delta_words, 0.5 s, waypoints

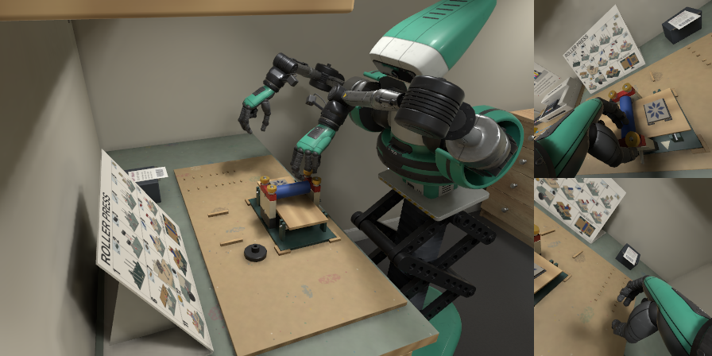R -32 429 1139, 0 100 0, -94 0 -35, 32, tips 15 24 124, 24 71 125, 6 71 125, -10 41 66, -21 39 59. L 112 468 902, 0 100 0, 79 -1 61, 40, tips 17 -14 125, 24 -69 126, 7 -69 125, -10 -40 66, -21 -40 59. Base. Camera 1415, 0 47 88, 100 -1 0

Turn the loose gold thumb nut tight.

R left 1 tipaway 0t500500500i500500500m499501500l500500500 L left 21 down 1 near 5 tipaway 0 close 13t494486498i500500500m500500500r500500500l500500500 B500500500
